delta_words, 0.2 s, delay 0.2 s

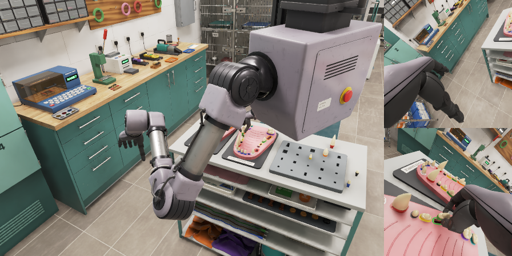R 262 848 1345, -4 100 1, -82 -3 57, 3, tips 15 33 124, 21 56 125, 5 45 63, -12 43 55, -28 40 51. L -255 625 869, 0 100 0, 52 0 -85, 96, tips 15 12 123, 26 -105 124, 5 -106 125, -16 -106 122, -40 -102 103. Base. Camera 922, -3 52 85, 100 5 0

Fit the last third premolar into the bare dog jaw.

R right 2 down 7 cw 1 tipright 1 close 3t505516495i499485493m500500500r500500500l500500500 L right 0 B500500500
